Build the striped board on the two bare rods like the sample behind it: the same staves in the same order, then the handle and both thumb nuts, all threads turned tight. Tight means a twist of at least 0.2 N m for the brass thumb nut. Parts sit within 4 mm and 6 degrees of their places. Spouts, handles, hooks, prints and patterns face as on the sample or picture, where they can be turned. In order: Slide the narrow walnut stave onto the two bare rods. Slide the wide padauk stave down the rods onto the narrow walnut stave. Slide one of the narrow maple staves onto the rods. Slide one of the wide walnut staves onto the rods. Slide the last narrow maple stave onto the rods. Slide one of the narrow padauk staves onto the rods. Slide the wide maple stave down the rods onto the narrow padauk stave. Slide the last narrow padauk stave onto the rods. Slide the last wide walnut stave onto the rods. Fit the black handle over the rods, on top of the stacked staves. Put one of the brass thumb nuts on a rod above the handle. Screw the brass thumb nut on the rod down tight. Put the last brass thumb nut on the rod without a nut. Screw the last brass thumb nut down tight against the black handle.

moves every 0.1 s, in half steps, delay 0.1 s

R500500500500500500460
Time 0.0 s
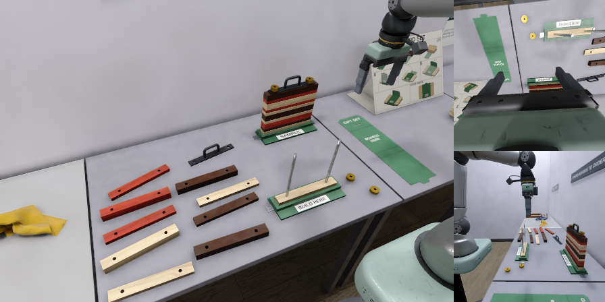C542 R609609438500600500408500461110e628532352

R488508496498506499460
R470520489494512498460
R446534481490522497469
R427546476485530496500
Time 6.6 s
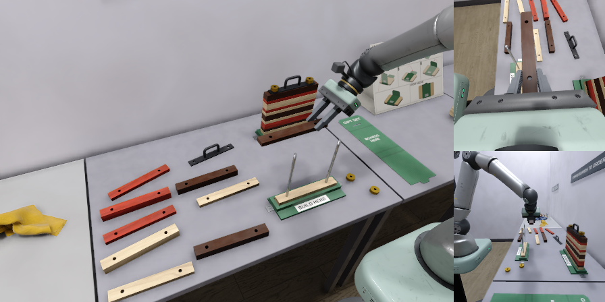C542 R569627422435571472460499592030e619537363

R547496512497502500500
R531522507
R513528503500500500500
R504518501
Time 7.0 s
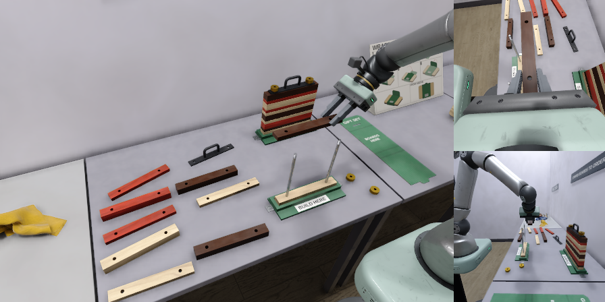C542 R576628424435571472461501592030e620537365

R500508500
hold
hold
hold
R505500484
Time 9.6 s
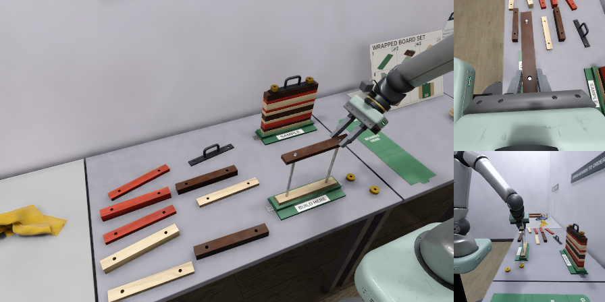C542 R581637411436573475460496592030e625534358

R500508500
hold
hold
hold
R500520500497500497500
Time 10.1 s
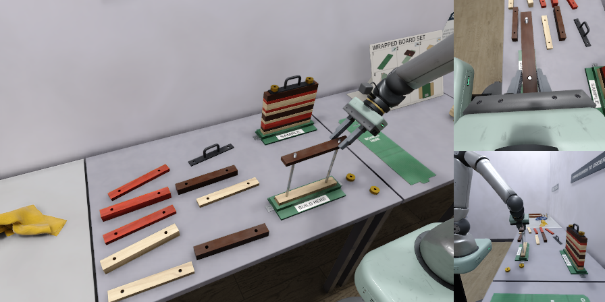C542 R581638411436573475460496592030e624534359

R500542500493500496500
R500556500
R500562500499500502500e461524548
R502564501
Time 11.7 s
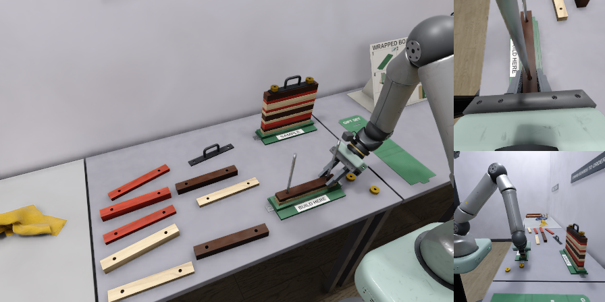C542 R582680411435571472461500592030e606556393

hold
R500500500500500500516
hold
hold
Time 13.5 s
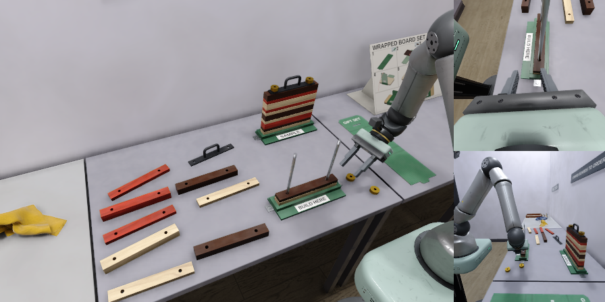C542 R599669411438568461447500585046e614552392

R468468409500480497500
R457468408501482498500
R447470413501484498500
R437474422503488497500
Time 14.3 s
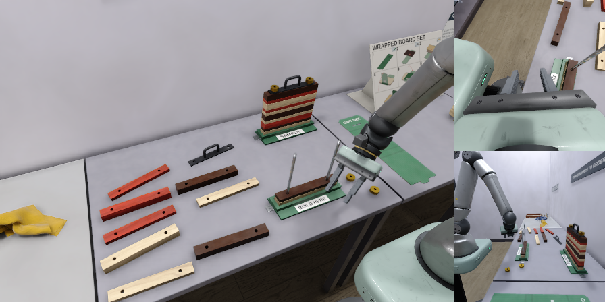C542 R572657375451572452430500572046e616536360

R404492460503502497500e477498468
R402496469503504497500
R398500473504504498500
R397500480504506498500
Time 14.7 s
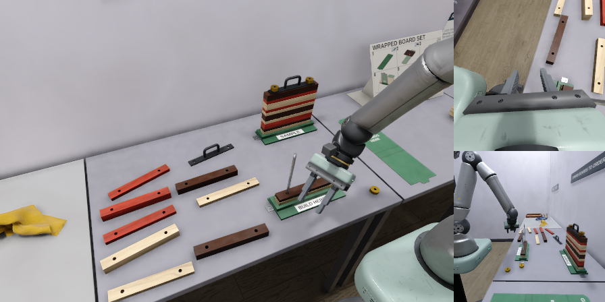C542 R551656367452575455432500573046e610537355

R396502485503506497500
R394504494503508497500
R393504501503508500500
R393506508502508501500
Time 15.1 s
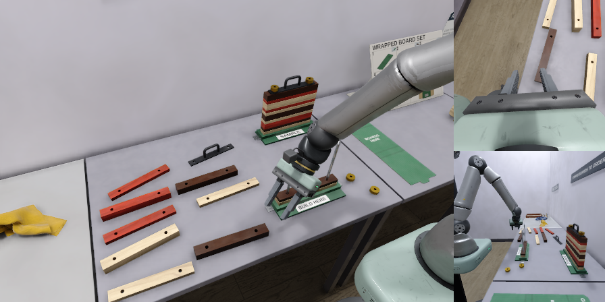C542 R531657365452577458435501576046e603539354

R394508516500508500500
R394508525500508500500
R397508532502510501500e437540508
R399510539500510503500e437544511
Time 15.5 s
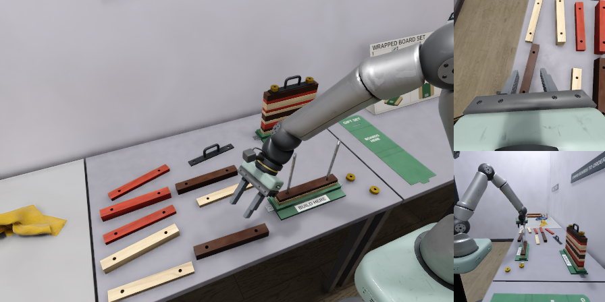C542 R505658369449577462440500580046e586548356

R402512544499510504500e439550517
R404514554499510504500
R405514556499510504500
R408514559497510503500
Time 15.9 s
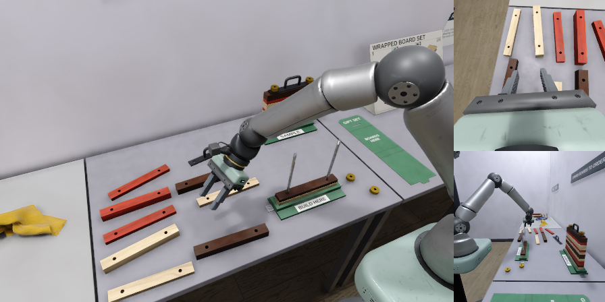C542 R486661377446576464445500583046e577556359

R411514562496510505500
R411518564498510506500
R411522564499510504500
R412524563499510504500
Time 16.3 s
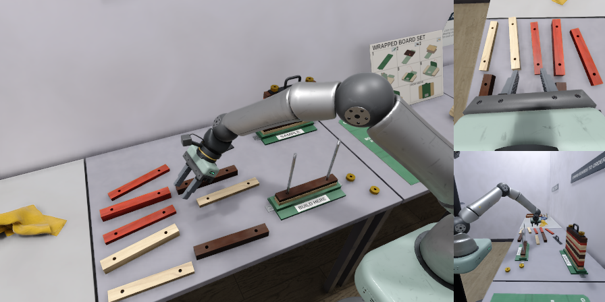C542 R463664390441573466451501587046e563576366

R415528560499508507500
R429534553501508506500
R446536544500506503500
R469530529500504503500
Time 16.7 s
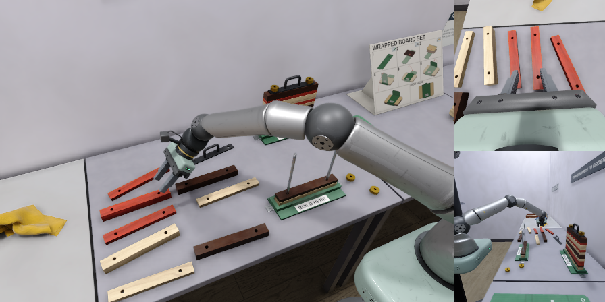C542 R448670399437571469455500590046e556592371

R487524515
R498510506
hold
hold
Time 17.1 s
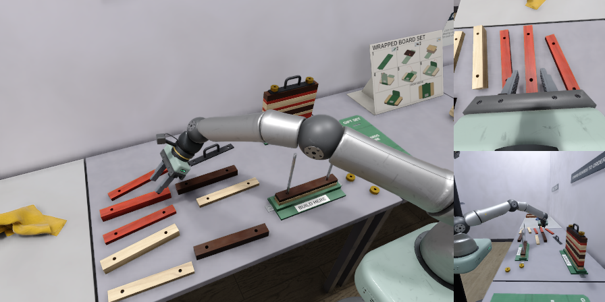C542 R445674402436571469457500590046e554601374

hold
R500518503
R500538503
R500548503
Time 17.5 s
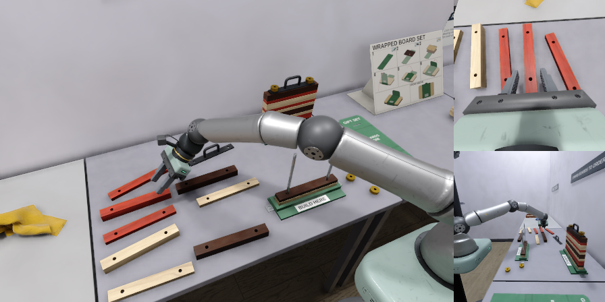C542 R445678402436571470457500590046e554604375

R502546501
R502538501
R500524500
R498512499
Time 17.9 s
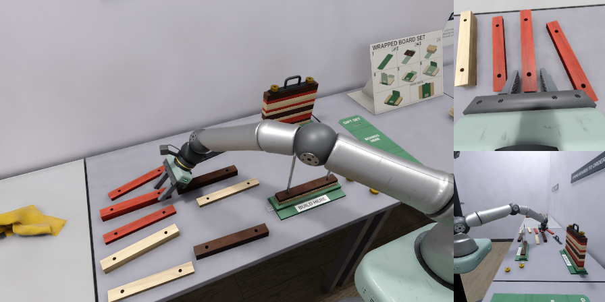C542 R446686403436571470457500590046e553609376

hold
R500500500
hold
R500500500500502500460
R500500500500502500460
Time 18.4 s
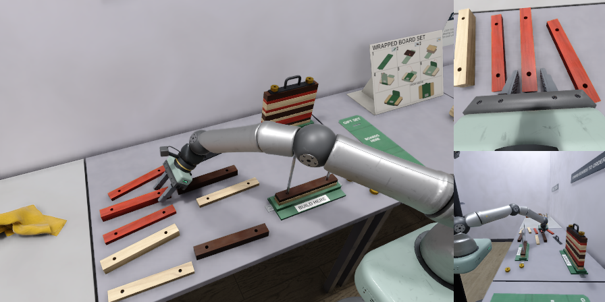C542 R445686403436571470457500590046e553609376

R501500498500500500471
hold
hold
hold
R500484500e498492493
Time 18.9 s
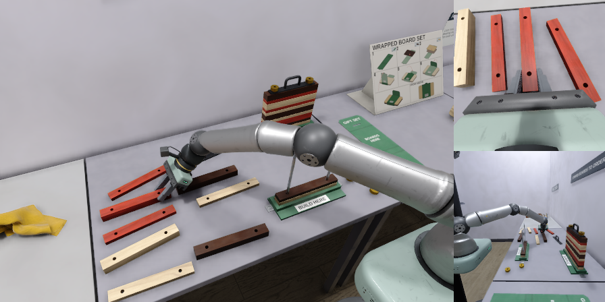C542 R446687403436571470457500590030e553608376

R503466500e500476490
R512442502e508452491
R525428505
R547422505
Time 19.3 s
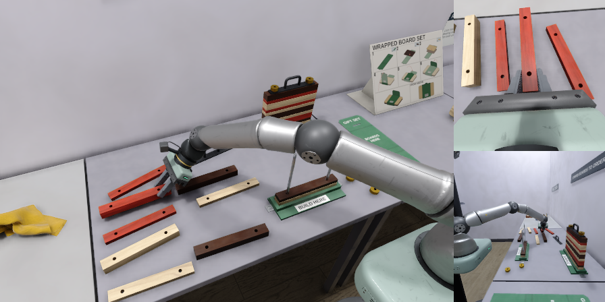C542 R447678403436571470457500590030e555598374

R570428506
R586440508497502500500
R596452509
R600460510
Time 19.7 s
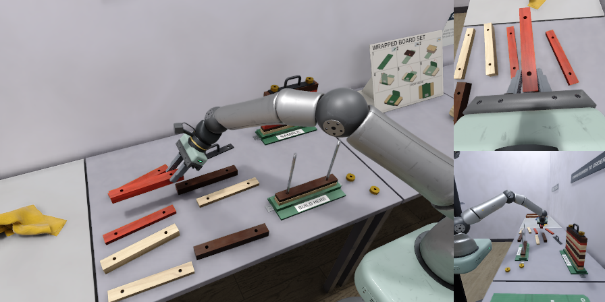C542 R463663404436570470458500591030e566576373

R600462510500500500500e555424493
R599462509
R600462510
R602462511500502500500
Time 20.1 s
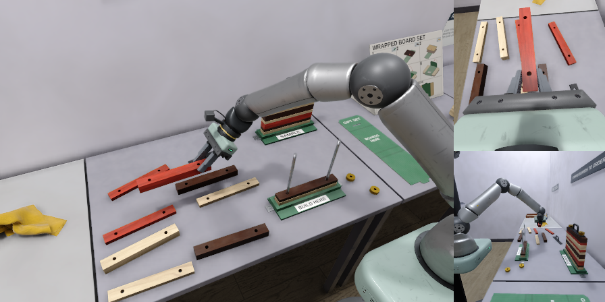C542 R483656406435570471459500591030e575564372

R600464510
R600464510
R600464510
R600462510
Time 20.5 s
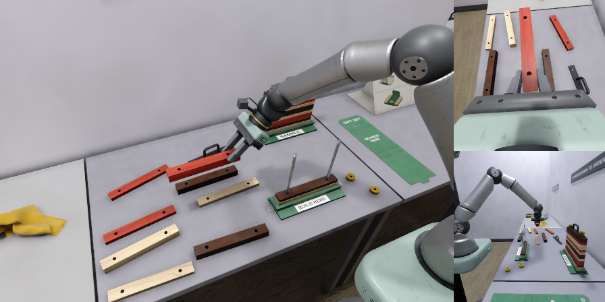C542 R508646409435571472460499591030e593549369

R600462510e556464479
R602464511498502499500
R600464507
R602464508
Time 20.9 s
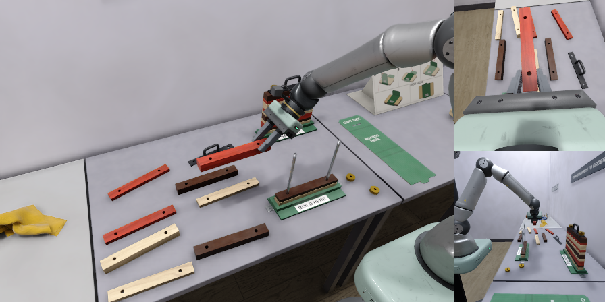C542 R530638411435571472460500592030e606541364

R602464508
R602464508
R603466507
R603466504500502500500
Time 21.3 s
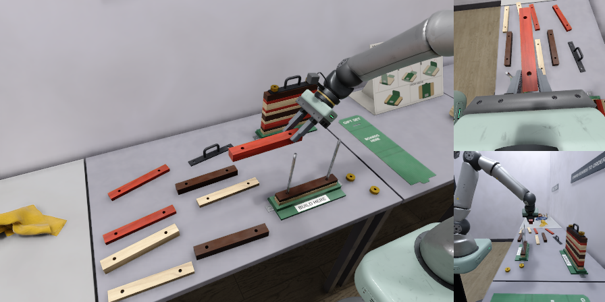C542 R552630412435571472460500592030e619535359

R601468503
R602478501
R598490500
R575514500
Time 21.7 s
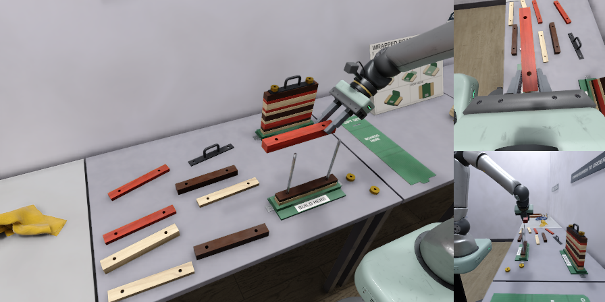C542 R572625412435571473461500592030e627533355

R548532501
R523532503
R507520501
R502510501
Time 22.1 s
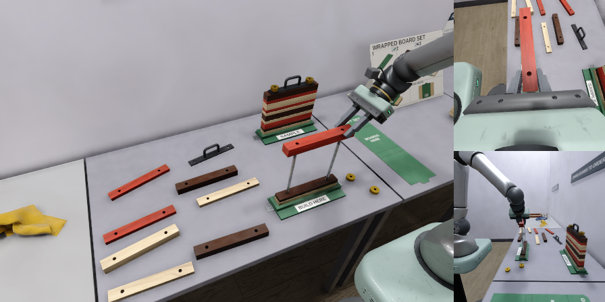C542 R583629412435571473461500592030e628533356

hold
hold
hold
hold
R498500499502502501500
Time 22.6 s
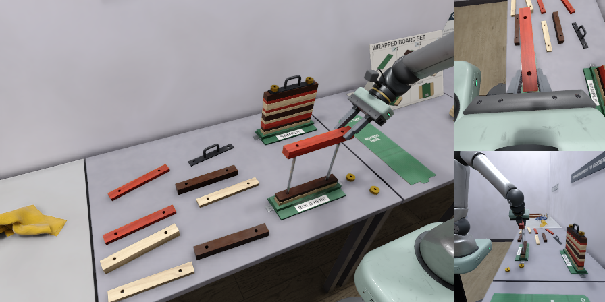C542 R583631412435571473461500592030e628534357

R498502499503502500500
R501504498503500500500
R501508498503500500500
R498508499503500500500
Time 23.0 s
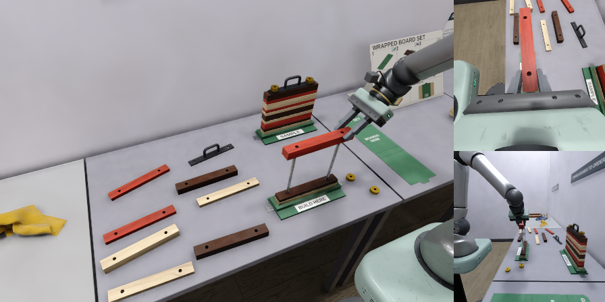C542 R583632412435572475462498593030e628533356

R498508499503500500500
R500510497503500500500
R501510498
R500508500
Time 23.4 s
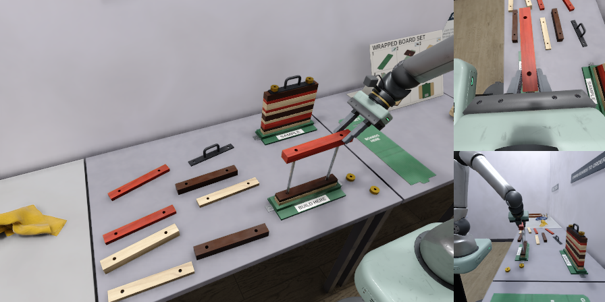C542 R583634412436573477462496592030e628533356

R500510500
R500510500
R500510500
hold
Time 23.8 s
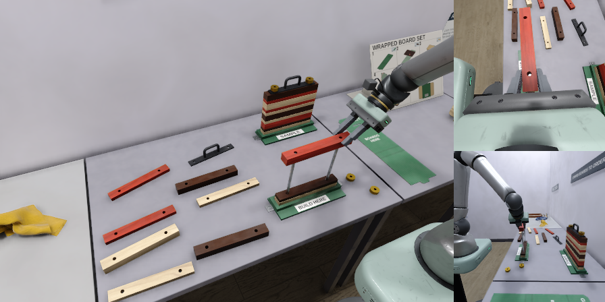C542 R583636412435573476462496592030e627534358

hold
hold
R500522500496500499500
R500546500491500498500
